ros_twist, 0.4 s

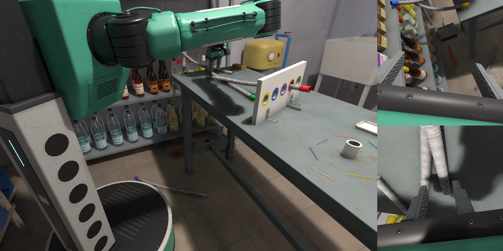R 709 -250 873, 30 17 -94, -86 47 -19, 39. L 560 345 1151, 58 -45 -68, -81 -43 -40, 110. Camera -357 -623 1148, 77 40 -50, 44 -90 -3

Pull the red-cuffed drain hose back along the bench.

right_twist: {linear: {x: 0.044, y: 0.078, z: -0.109}, angular: {x: 0.06, y: -0.06, z: 0.02}}
right_gripper: {position: 0.039}
left_twist: {linear: {x: 0.000, y: 0.001, z: 0.000}, angular: {x: 0.00, y: 0.00, z: 0.00}}
left_gripper: {position: 0.110}
